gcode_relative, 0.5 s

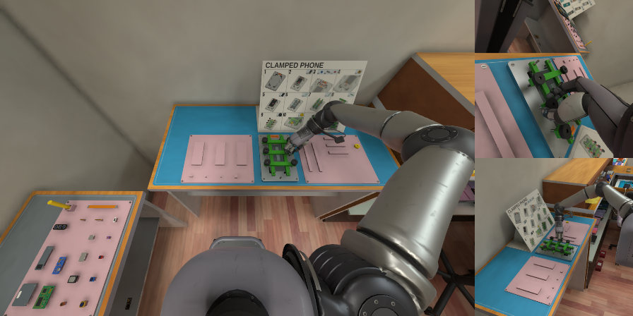R 483 -235 52, 1 0 -100, -33 94 0, 20, tips 13 26 104, 20 56 106, 5 62 105, -9 34 56. Base. Head 0 59. Camera 119 -1 602, 51 0 -86, 0 -100 0

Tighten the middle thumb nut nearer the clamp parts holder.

G91 G1 X-0.9 Y-0.6 Z-0.3 A-0.3 B0.0 C-14.2 S0.1
M100 (thumb) 2.1 24.4 -9.3
M100 (index) -0.8 -15.3 -3.5
M100 (middle) -0.5 -14.0 -4.6
M100 (ring) 0.0 0.0 -3.7
M100 (base) -0.3 0.0 0.0
